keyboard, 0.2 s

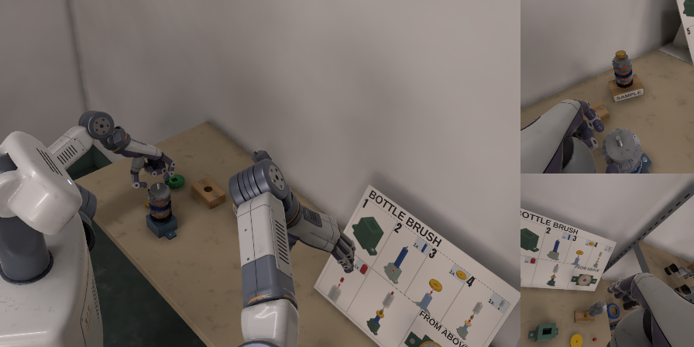R 119 902 821, 0 100 0, 99 0 12, 96, tips 15 -12 123, 21 106 124, 4 106 125, -13 107 122, -28 104 102. L -235 1175 1316, 21 92 -33, -85 0 -53, 29, tips 16 -16 107, 16 -77 107, 6 -44 74, -10 -40 65, -22 -39 57. Base. Camera 2116, 2 65 76, 100 -3 0

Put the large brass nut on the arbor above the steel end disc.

L> a11 f29 w22 i5 j3 x1 ring 0 0 1 little 0 0 2
